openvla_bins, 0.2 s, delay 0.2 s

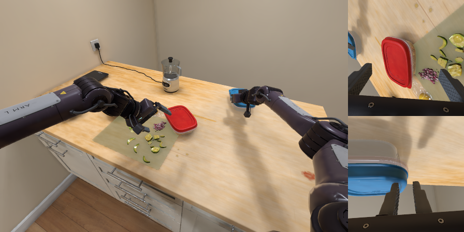R 358 -102 902, -8 -7 99, -99 7 -8, 22. L -67 22 619, 54 30 79, -75 59 29, 110. Camera 595, 0 -75 -66

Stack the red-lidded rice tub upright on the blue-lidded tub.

128 128 128 128 128 128 27 128 128 128 128 128 128 255
